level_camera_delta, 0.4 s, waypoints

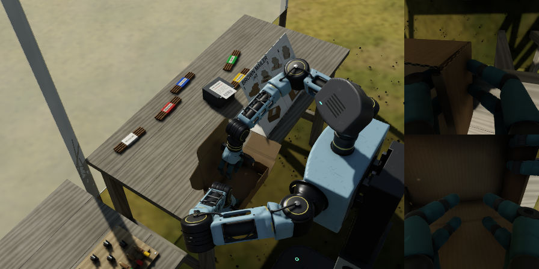R 32 1376 1028, -15 99 -9, -57 -16 -80, 30, tips 18 -23 131, 19 23 131, -19 23 131, -19 -23 131. L 18 1466 899, 10 96 25, -58 26 -77, 4, tips 19 0 128, 19 -20 129, -19 -20 129, -19 0 128. Base. Camera 1495, -4 75 67, 100 6 0

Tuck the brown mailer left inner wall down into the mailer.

R449517448498500501501t500500500i500500500m500500500r500500500 L500500500500500500496t500487492i500519492m500520492r500480486 B500500500
